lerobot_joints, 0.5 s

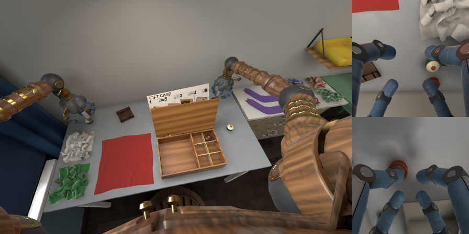R joints 52 70 -95 63 74 -76 -121, 775 -492 108, 1 0 -100, -70 71 -1, 36, tips 0 -28 179, 27 0 179, 0 27 179, -27 0 179. L joints 62 79 -101 89 79 -79 -17, 695 449 188, 0 1 -100, -69 72 1, 70, tips 0 45 179, 44 0 179, 0 -45 178, -45 0 179. Torso joints 478. Base. Camera 108 -14 910, 55 -11 -83, -19 -98 0
{"right_j1.pos": 52.2, "right_j2.pos": 70.0, "right_j3.pos": -95.1, "right_j4.pos": 63.1, "right_j5.pos": 73.7, "right_j6.pos": -76.1, "right_j7.pos": -120.6, "right_grip.pos": 18, "right_thumb_x.pos": 0.0, "right_thumb_y.pos": -28.3, "right_thumb_z.pos": 179.0, "right_index_x.pos": 26.9, "right_index_y.pos": -0.2, "right_index_z.pos": 178.7, "right_middle_x.pos": 0.2, "right_middle_y.pos": 27.1, "right_middle_z.pos": 178.7, "right_ring_x.pos": -26.8, "right_ring_y.pos": 0.1, "right_ring_z.pos": 178.8, "left_j1.pos": 62.4, "left_j2.pos": 79.0, "left_j3.pos": -101.4, "left_j4.pos": 89.5, "left_j5.pos": 78.6, "left_j6.pos": -78.8, "left_j7.pos": -16.8, "left_grip.pos": 36, "left_thumb_x.pos": 0.0, "left_thumb_y.pos": 45.0, "left_thumb_z.pos": 178.9, "left_index_x.pos": 44.4, "left_index_y.pos": -0.2, "left_index_z.pos": 179.2, "left_middle_x.pos": 0.4, "left_middle_y.pos": -45.1, "left_middle_z.pos": 178.4, "left_ring_x.pos": -44.9, "left_ring_y.pos": 0.4, "left_ring_z.pos": 178.7, "t1.pos": 477.6, "forward.pos": 0.0, "left.pos": 0.0, "turn_left.pos": 0.0}

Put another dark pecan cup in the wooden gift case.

{"right_j1.pos": 48.3, "right_j2.pos": 68.9, "right_j3.pos": -94.1, "right_j4.pos": 56.7, "right_j5.pos": 73.9, "right_j6.pos": -74.7, "right_j7.pos": -123.1, "right_grip.pos": 36, "right_thumb_x.pos": 0.0, "right_thumb_y.pos": -45.0, "right_thumb_z.pos": 179.0, "right_index_x.pos": 44.6, "right_index_y.pos": -0.2, "right_index_z.pos": 178.8, "right_middle_x.pos": 0.2, "right_middle_y.pos": 44.1, "right_middle_z.pos": 178.6, "right_ring_x.pos": -43.9, "right_ring_y.pos": 0.1, "right_ring_z.pos": 178.7, "left_j1.pos": 62.4, "left_j2.pos": 79.0, "left_j3.pos": -101.4, "left_j4.pos": 89.5, "left_j5.pos": 78.6, "left_j6.pos": -78.8, "left_j7.pos": -16.8, "left_grip.pos": 36, "left_thumb_x.pos": 0.0, "left_thumb_y.pos": 45.2, "left_thumb_z.pos": 178.9, "left_index_x.pos": 44.6, "left_index_y.pos": -0.3, "left_index_z.pos": 179.1, "left_middle_x.pos": 0.4, "left_middle_y.pos": -45.2, "left_middle_z.pos": 178.4, "left_ring_x.pos": -45.0, "left_ring_y.pos": 0.5, "left_ring_z.pos": 178.6, "t1.pos": 477.6, "forward.pos": -0.1, "left.pos": -0.1, "turn_left.pos": 0.0}
